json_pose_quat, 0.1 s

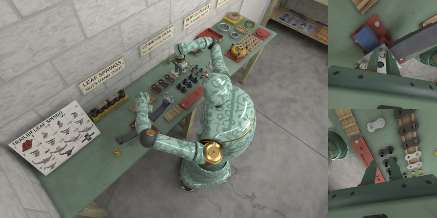R 382 -326 244, 0 0 -100, 79 -62 0, 31. L 526 13 121, 0 0 -100, -98 -20 0, 18. Base. Camera 225 606 1268, 14 -51 -85, -96 -27 0
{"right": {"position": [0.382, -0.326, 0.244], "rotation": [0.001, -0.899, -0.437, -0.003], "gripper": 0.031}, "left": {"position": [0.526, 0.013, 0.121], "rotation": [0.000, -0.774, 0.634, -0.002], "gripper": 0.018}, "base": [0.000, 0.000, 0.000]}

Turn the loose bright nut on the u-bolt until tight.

{"left": {"rotation": [0.000, -0.590, 0.807, -0.001], "gripper": 0.000}}
